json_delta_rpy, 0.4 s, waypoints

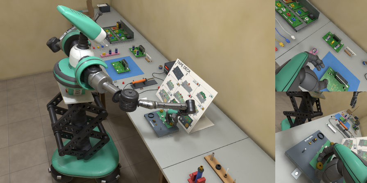R 435 -512 45, -1 0 -100, -22 97 0, 20, tips 15 27 124, 24 62 125, 6 62 125, -10 40 66, -21 39 60. L 364 424 199, 33 -72 -61, -53 -67 51, 32, tips 15 -24 124, 24 -70 125, 6 -70 125, -10 -40 66, -21 -39 60. Base. Camera -210 -1427 1096, 34 73 -60, 91 -41 2

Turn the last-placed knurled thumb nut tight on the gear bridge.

{"right": {"position": {"x": 0.6, "y": 0.1, "z": -0.4}, "grip": 0.17, "thumb": {"thumb_x": 0.2, "thumb_y": -0.6, "thumb_z": -0.1}, "index": {"index_x": 0.0, "index_y": -6.3, "index_z": 0.0}, "middle": {"middle_x": 0.0, "middle_y": -1.4, "middle_z": 0.0}, "ring": {"ring_x": 0.0, "ring_y": 0.0, "ring_z": 0.1}, "little": {"little_x": 0.2, "little_y": -0.1, "little_z": -0.9}}, "left": {"position": {"x": 0.1, "y": 0.3, "z": -0.2}, "rotation": {"roll": 0.3, "pitch": 0.4, "yaw": 0.2}, "thumb": {"thumb_x": 0.2, "thumb_y": 0.6, "thumb_z": 0.0}, "index": {"index_x": 0.0, "index_y": -0.3, "index_z": 0.0}, "middle": {"middle_x": 0.0, "middle_y": 0.8, "middle_z": 0.0}, "ring": {"ring_x": -0.1, "ring_y": -0.1, "ring_z": -0.6}, "little": {"little_x": -0.5, "little_y": 0.1, "little_z": -0.5}}}
